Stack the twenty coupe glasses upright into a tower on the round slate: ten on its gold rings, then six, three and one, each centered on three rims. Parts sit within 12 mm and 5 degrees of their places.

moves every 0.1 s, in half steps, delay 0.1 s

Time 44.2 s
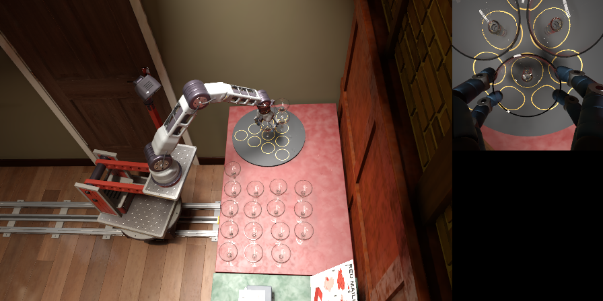C556 R494937582508599512583500445078t519450647i518544647m482545646r482454646e416824544

Rt500490500i500513500m500513500r500489500
R499500498500502500500t500490500i500513500m500513500r500488500
R493498491500504500500t500492500i500510500m500509500r500490500
R485494481500510500500
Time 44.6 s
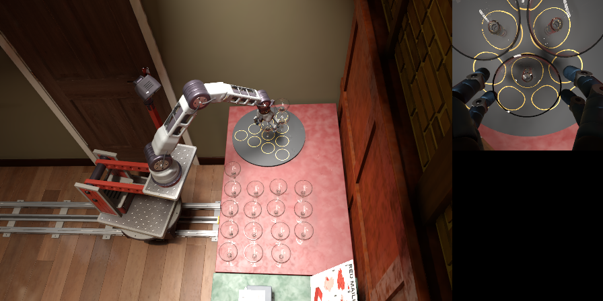C556 R494937582508599512583500444102t519440647i518558647m482558647r482443647e416824544

R475490466498518501500t500499500
R467488455498524501500
R458486444497532502500
R454484439497538502500
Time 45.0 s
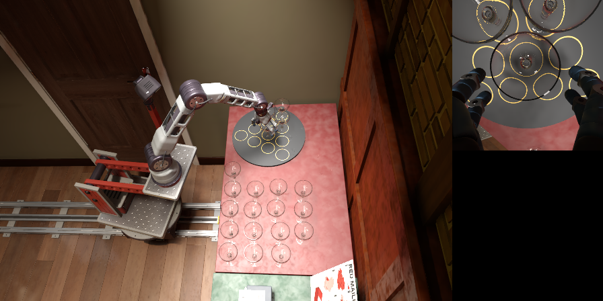C556 R490935576509599510576500436112t519436647i518564647m482563647r482437647e412820541

R457484440497540502500
R458484441497542502500
R459486446498542504500
R461486447498540504500
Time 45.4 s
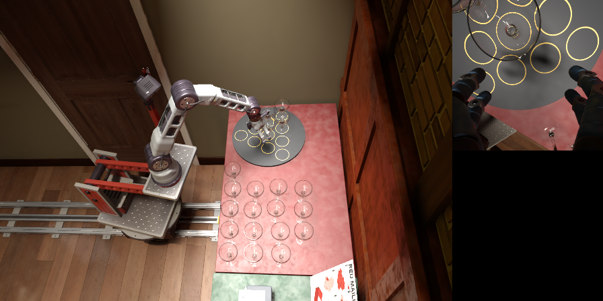C556 R481932564509599506556500417112t519436647i518564647m482563647r482437647e404813536

R462490449498540504500
R462490449498540504500
R463492447498542504500
R463492450498540504500
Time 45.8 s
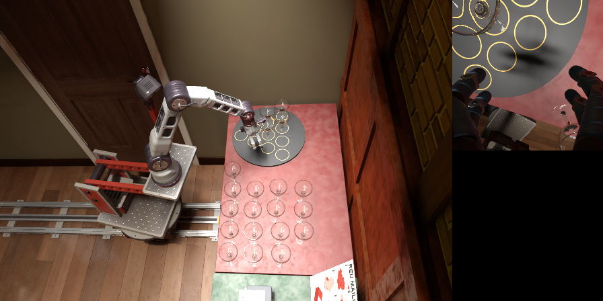C556 R473930553508600503530500405112t519436647i518564647m482563647r482437647e397809531

R463494450498540504500
R463496450498540504500
R463498447498542504500
R463498447500542503500
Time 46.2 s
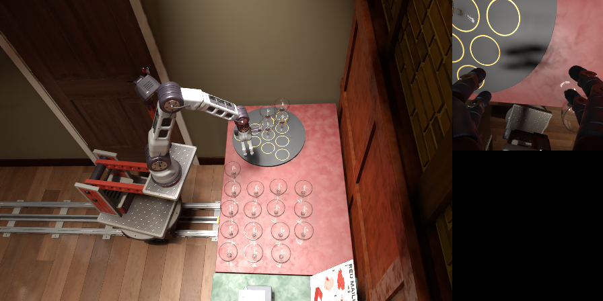C556 R466929544507600501506500400112t519436647i518564647m482563647r482437647e391806527

R462498446501540504500
R459500446501540504500
R460502443499540506500
R458502441500540503500
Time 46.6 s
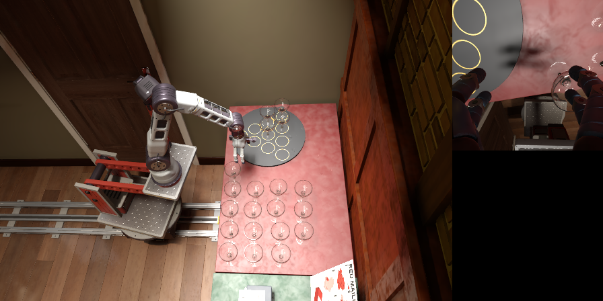C556 R458929532504600500474501404112t519436647i518564647m482563647r482437647e386803522

R456502438500540503500
R454502439501540504500
R458504444501534504500
R467506455500526503500
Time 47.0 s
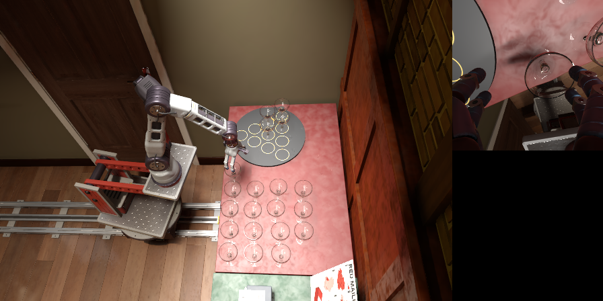C556 R449929519501600500448500415112t519436647i518564647m482563647r482437647e380801518

R479510471498516501500
R492516486500510500500
R498512497
hold
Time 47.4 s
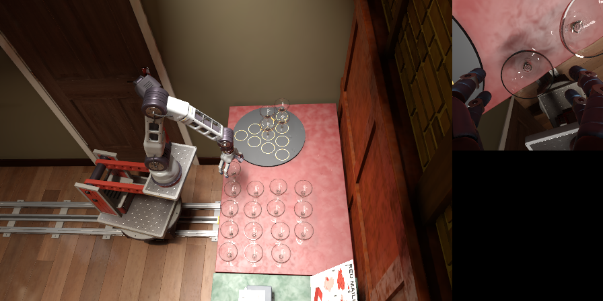C556 R444931513500600500437500423112t519436647i518564647m482563647r482437647e378801516

hold
R500502500t500501500
R500512500t500504500i500497500m500497500r500503500
R500522500t500508500i500494500m500493500r500507500
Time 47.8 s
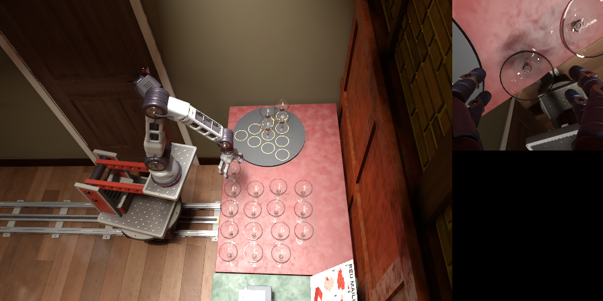C556 R444932513501600500436500423111t519436647i518564647m482563647r482437647e379801516

R500530500t500510500i500491500m500490500r500510500
R500530500t500509500i500489500m500489500r500511500
R500524500t500507500i500489500m500489500r500511500
R500516500t500505500i500489500m500489500r500512500
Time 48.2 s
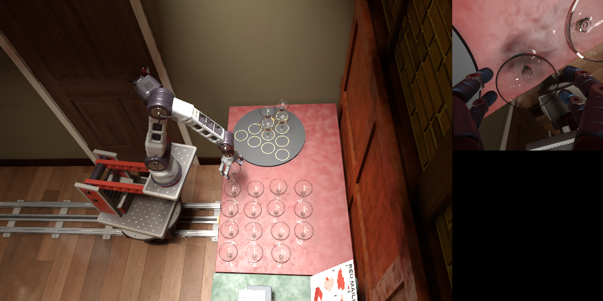C556 R444938513500600500436500423090t519447647i518553647m482552647r482448647e383802516

Rt500505500i500489500m500490500r500510500
Rt500506500i500496500m500495500r500499500
Rt500507500i500501500m500501500r500498500
Rt500497500i500498500m500498500r500503500
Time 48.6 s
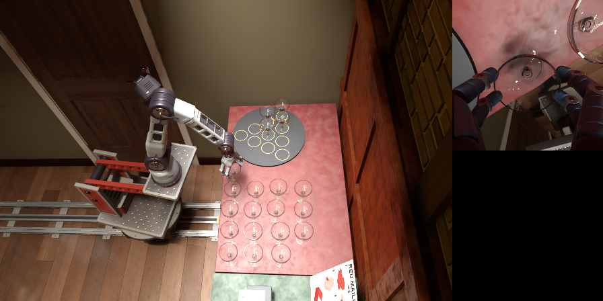C556 R444939513500600500436500423076t519453647i518545647m482545647r482452647e385803516

Rt500501500i500490499m500490499r500511499
Rt500505500i500482498m500483498r500518499
Rt500510500i500481498m500481498r500520498
R500494500i500483498
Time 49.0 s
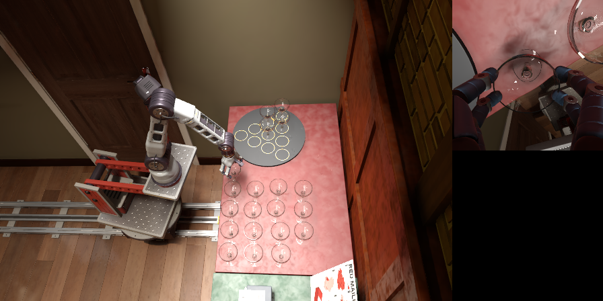C556 R444939513500600500436500423073t519453647i518543647m482543646r482453647e385803516

R498484501i500484498r500521498
R501466507
R504448515500498500500
R507448541500494500500t500508499
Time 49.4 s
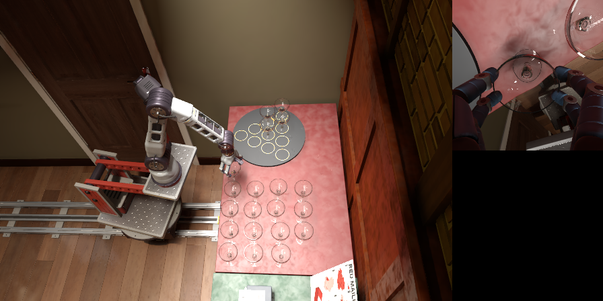C556 R444936513500600500436500423073t519454647i518542647m482542646r482453646e382802516

R508466575501486502500
R512484602500480503500
R514494611500478500500
R517498614500476500500
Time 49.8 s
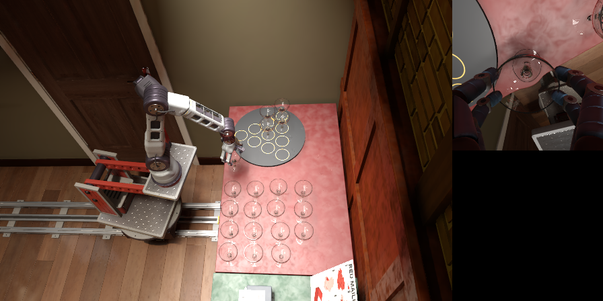C556 R446928529500600499444499417073t519454647i518542647m482543646r482454646e378801520

R517500612501476502500
R524500611503474500500
R530502609502472499500
R537504608502472499500
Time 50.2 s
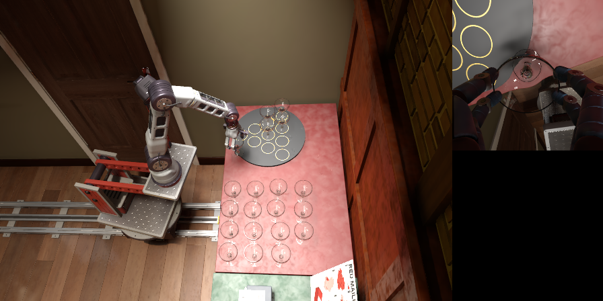C556 R450928552500600500460500409073t519454647i518542647m482543646r482453646e383803528

R545502605501474502500
R551502600503474500500
R557502598502474499500
R560502595502476499500
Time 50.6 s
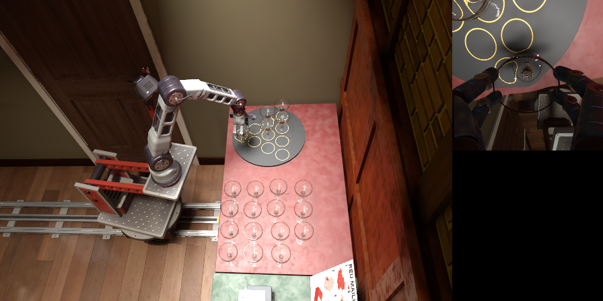C556 R458929570499600499475499403073t519454647i518542647m482543646r482453646e392808538

R560502595500480500500
R554502585502484499500
R546504571502488499500
R533508548502492499500
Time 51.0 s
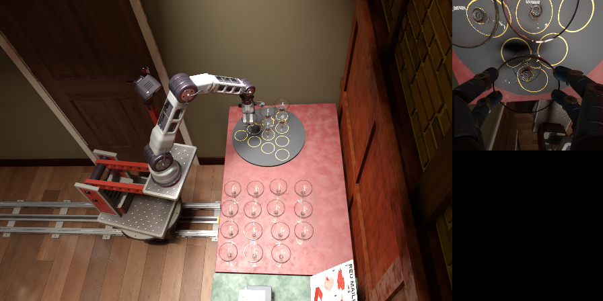C556 R471929591500600499491499400072t519454647i518542647m482543646r482454646e402816548

R516514526
R505512509
R501506502
hold
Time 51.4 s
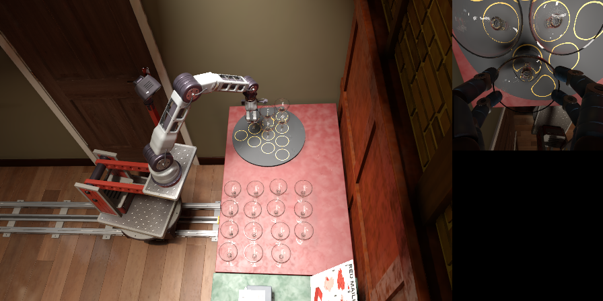C556 R474932596500600500493500400072t519454647i518542647m482543646r482454646e406820553

hold
R500500500
R500502500
R502510499
R502518499
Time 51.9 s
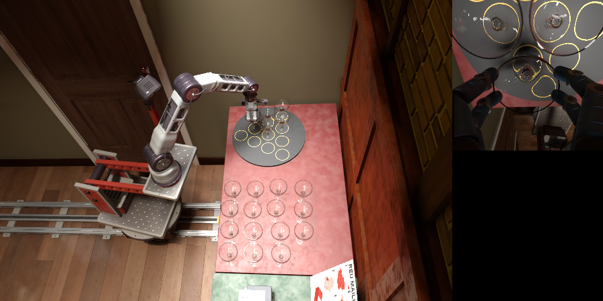C556 R474932596500600500493500400072t519454647i518542647m482543646r482453646e406820553

R502520499
R502516499
hold
R500502500
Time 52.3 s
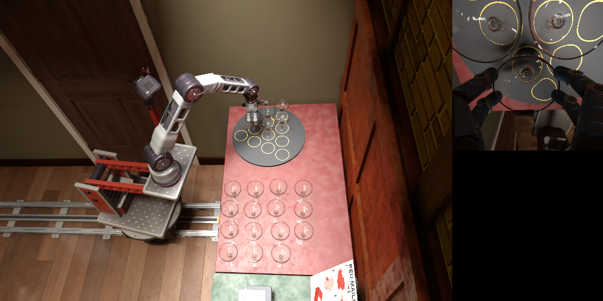C556 R475935595500600500493500400072t519454647i518542647m482543646r482454646e408821553

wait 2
R500500500t500504500i500492500m500492500r500510500
R500502500t500499500i500500501m500499500r500500501
Ri500501500m500501500r500499500
Rt500499500
Rt500499500i500500499m500501500r500499500
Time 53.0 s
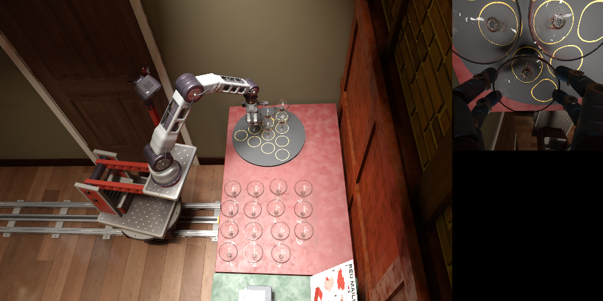C556 R475936595500600500493500400076t519452646i518545647m482545646r482452647e408822554

Ri500501500r500499500
Rt500495500i500505500m500505500r500495500
Rt500492500i500512500m500510500r500492500
Rt500490500i500513500m500512500r500490500
R500496500t500489500i500513500m500513500r500489500
R500486500t500491500i500510500m500511500r500491500
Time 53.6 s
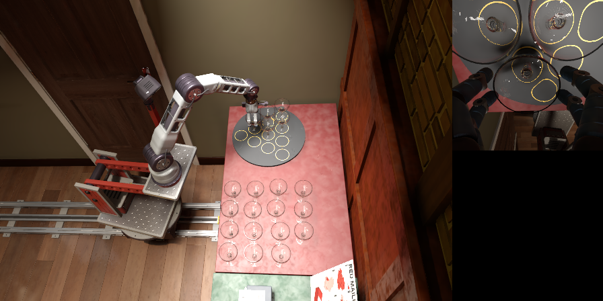C556 R475936595500600500493500400094t519445647i518554647m482553647r482445647e408822554

R500472497500498500500t500495500i500506500m500507500r500495500
R501452492500494500500
R500442474502490499500
R500452439500488497500
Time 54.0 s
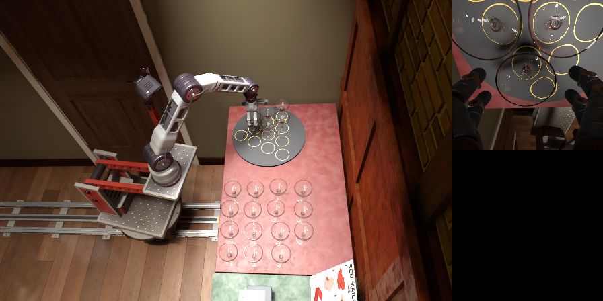C556 R475931595500600500495500400111t519436647i518563647m482563647r482437647e406820552

R498472404500486497500
R500486388500484497500
R499490386499484496500
R498494384499484496500
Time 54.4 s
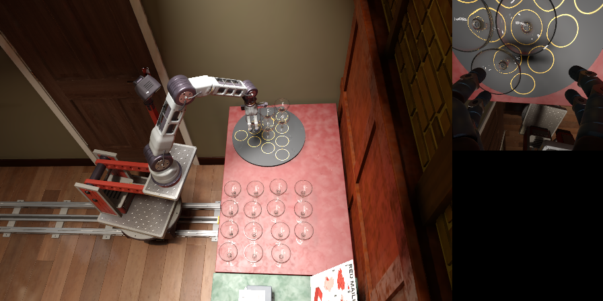C556 R474924578502600501505501400111t519436647i518563647m482563647r482437647e401813542

R498496384499482496500
R499498383499480496500
R499500386499480496500
R498502384500482497500
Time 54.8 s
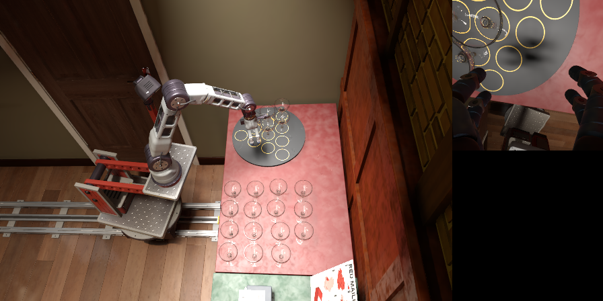C556 R474923555506600501517500402111t519436647i518563647m482563647r482437647e396808531

R499506383500482497500
R499508383499480496500
R499512386501480494500
R499514386502482496500
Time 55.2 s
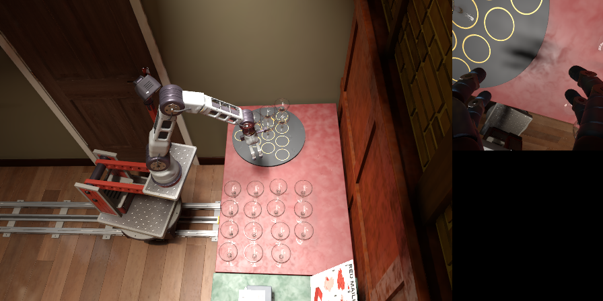C556 R474924532508600503530500405111t519436647i518563647m482563647r482437647e393806522

R499516386500482497500
R499518386500482497500
R499518386500482497500
R500518388500484497500
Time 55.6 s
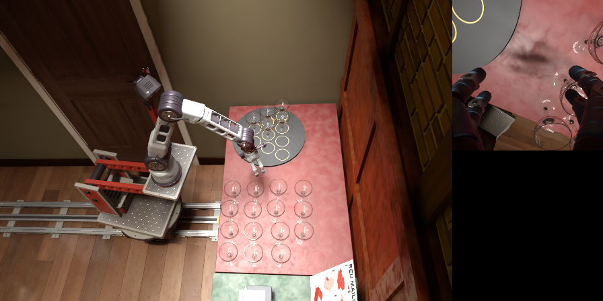C556 R474927509510599505543501410111t519436647i518563647m482563647r482437647e394807513

R498516394500486497500
R499514412500490497500
R500510429500494497500
R501508453499496498500
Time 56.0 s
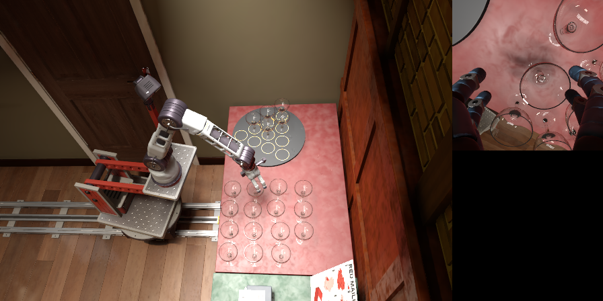C556 R473930488511599508551501414111t519436647i518563647m482563647r482437647e397809504

R499504470
hold
hold
hold
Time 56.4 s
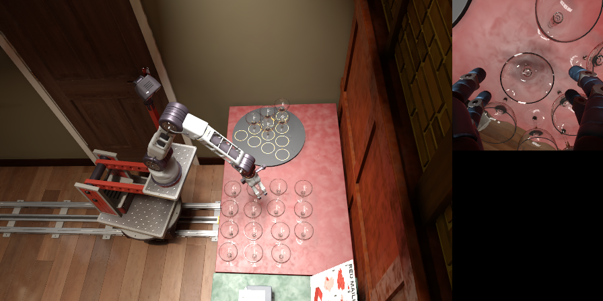C556 R473931481512599508553500415111t519436647i518563647m482563647r482437647e398810501

R500514500t500504500i500498500m500498500r500501500
R500526500t500508500i500495500m500495500r500505500
R498536501t500511500i500492500m500491500r500508500
R498532501t500510500i500490500m500489500r500511500
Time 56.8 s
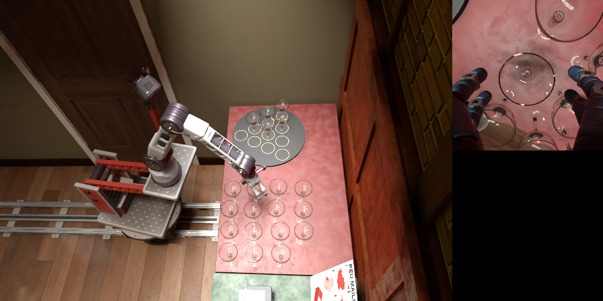C556 R473933481512599507553500415108t519438647i518563647m482563647r482437647e399810500

R498526501i500489500m500489500r500511500
R500518500t500504500i500489500m500489500r500511500
Rt500504500i500489500m500489500r500511500
R500504500t500505500i500496500m500495500r500504500
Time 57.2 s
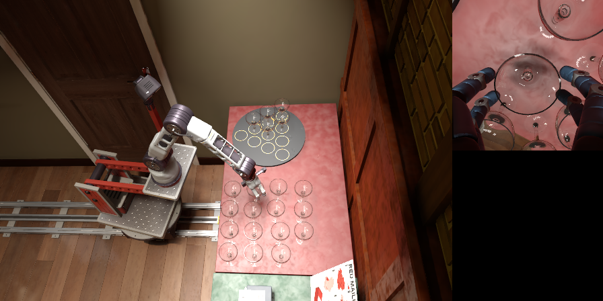C556 R473939481512599507553500415084t519450647i518550647m482549647r482451647e402812499

Rt500507500i500500499m500495500r500500499
Rt500503500i500500499m500499500
Rt500499500i500492499m500492499r500508499
Rt500503500i500484499m500485498r500515499
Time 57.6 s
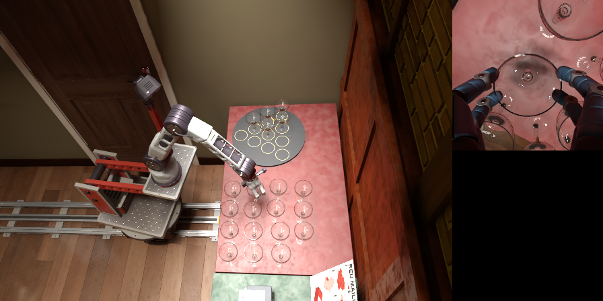C556 R473940481512599507553500415076t519454647i518547646m482544647r482454646e402812499

Rt500508500i500480499m500481498r500519499
R500494500i500483499m500484498
R500482500t500509500i500485499
R501466504500498500500
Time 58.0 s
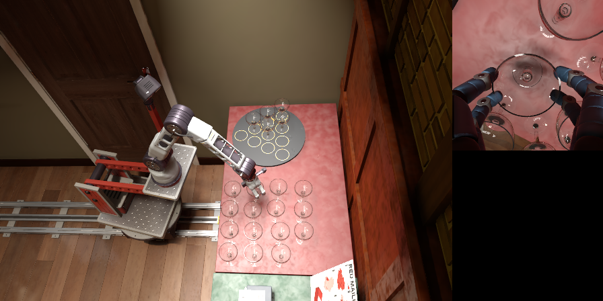C556 R473940481512599507553500415074t519453647i518543646m482541646r482454646e402812499

R501448514
R501448543500494500500
R500464577500490500500
R498486604500488500500
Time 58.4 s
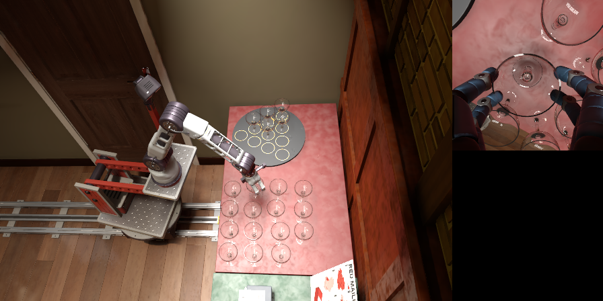C556 R473931484512599507554500416074t519454647i518543646m482541646r482454646e397809502

R498494614500486500500
R497498615500484500500
R498498614500482500500
R498500614503482500500
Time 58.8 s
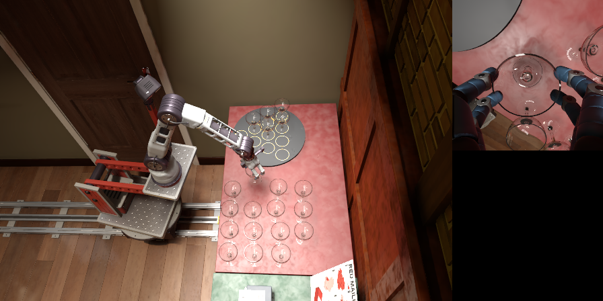C556 R473929506511599508562499422074t519454647i518543646m482541646r482454646e395807511

R498502614503482500500
R497502615502482499500
R497502615500482500500
R498502614501484502500
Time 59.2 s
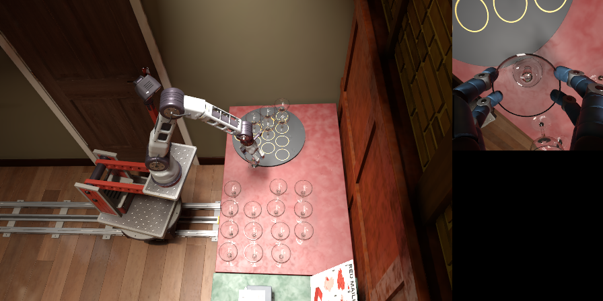C556 R473929529510599509572499430074t519454647i518543646m482541646r482454646e395807520

R498502614501484502500
R498500614502484499500
R500500612502484499500
R498502601503488500500
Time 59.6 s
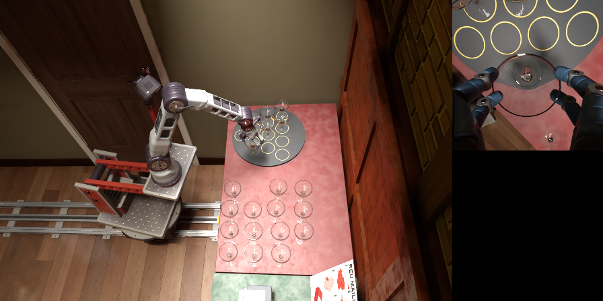C556 R472930553508599510579500439074t519454647i518543646m482541646r482454646e396808529

R499504585503492500500
R498508558500496500500
R499514531500498500500
R500512510
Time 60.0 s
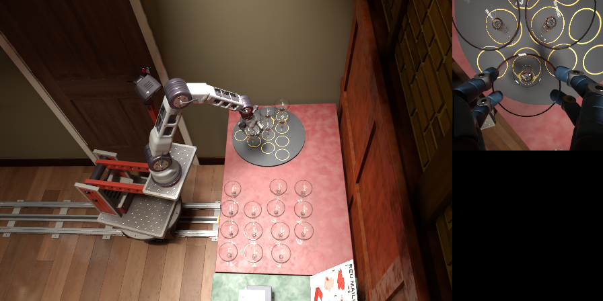C556 R472931569508599511583500444074t519454647i518543646m482541646r482454646e398810536

R501508502
R500502500
hold
hold
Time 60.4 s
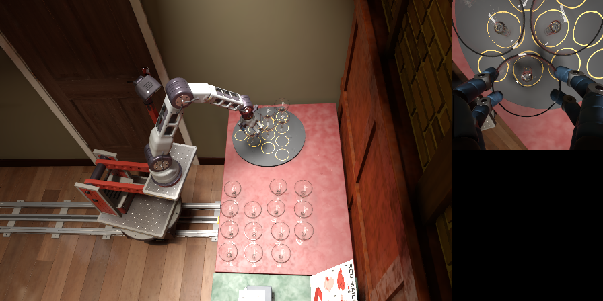C556 R472933571508599511583500444074t519454647i518543646m482541646r482454646e400811537

R503510500
R504518502
R504520502
R501512502
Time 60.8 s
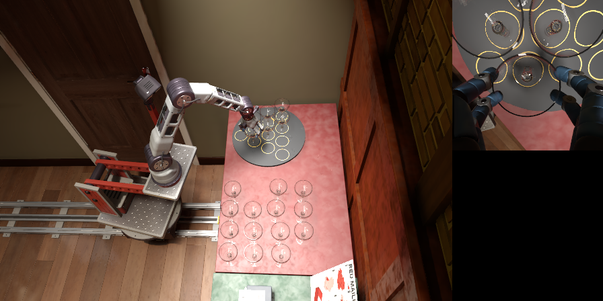C556 R472935572508599511583500444074t519454647i518543646m482541646r482454646e401812538

hold
R500502500
R500500500
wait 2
R500502500t500505500i500492500m500493500r500510500
Rt500501500i500500501m500499500r500500501
Rt500499500i500501500m500501500r500499500
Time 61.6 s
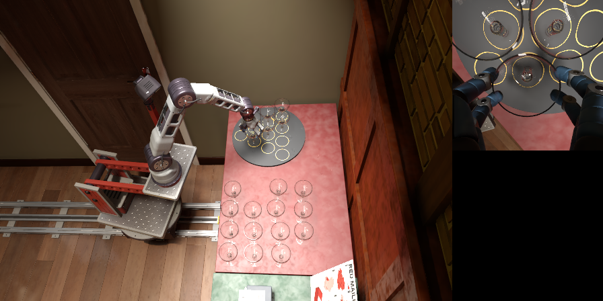C556 R473937572508599511583500444074t519454647i518544647m482542646r482454646e402813538

hold
Rt500499500i500500499m500501500r500499500
Rt500498500i500501500r500499500
Rt500494500i500505500m500505500r500495500
Rt500492500i500511500m500513500r500492500
Rt500490500i500512500m500517500r500490500
R500498500t499490500i500512500m500514500r500489500
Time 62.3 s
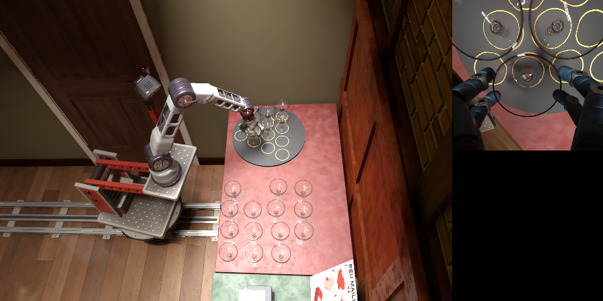C556 R473937572508599511583500444083t519449647i518548647m482546647r482450647e402813538

R500488500500504500500t499491500i500509500m500510500r500490500
R499476496500510500500t500495500r500494500
R494468479500518500500t500499500m500502500
R486468460498524501500
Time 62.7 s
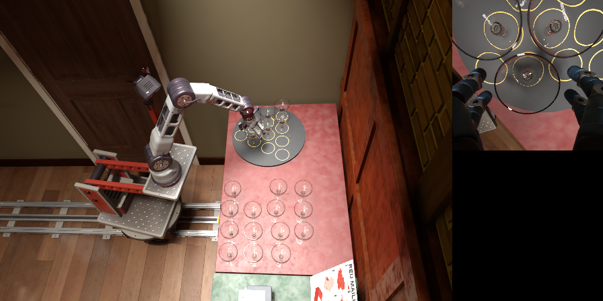C556 R473935572508599511582500443109t518437647i518562647m482562647r482438647e401812538

R480472439497532502500
R478476431497536502500
R477480429497540502500
R478480433497540502500
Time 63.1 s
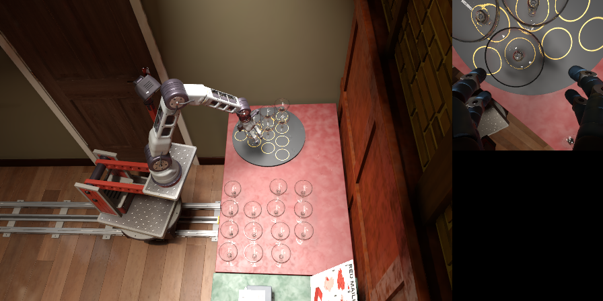C556 R469929561509599508568500426110t518437647i518563647m482563647r482437647e394808532

R480482437497538502500
R481482438500538503500
R481484441498540504500
R481484441498540504500
